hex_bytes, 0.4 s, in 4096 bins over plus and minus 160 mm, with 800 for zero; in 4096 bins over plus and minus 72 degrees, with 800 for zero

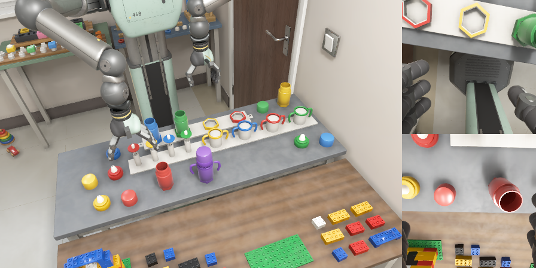R -280 719 718, 0 100 0, 92 0 38, 126, tips 0 -75 145, 23 74 147, 0 74 147, -23 74 147. L -44 725 1113, 0 100 0, -93 0 -37, 85, tips 0 52 145, 23 -50 146, 0 -50 147, -23 -50 146. Base. Camera 933, -5 68 73, 100 7 0

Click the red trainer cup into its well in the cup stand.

80080080080080080000080080080080080080080080080080080080080080080080080080053A80080080080080080080080080080080080070E7F6942
